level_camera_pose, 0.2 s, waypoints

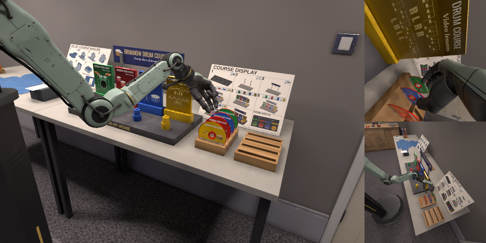R 139 354 941, 55 76 -34, 47 5 88, 44, tips 19 25 148, 31 88 150, 8 87 150, -13 48 80. Base. Camera 485, 2 41 91, 100 -4 0
R535589485555576466547505588044t500500500i500500500m500500500r500500500 B500500500

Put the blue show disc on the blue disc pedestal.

R535589485554577466548505588044i500500499m500501500
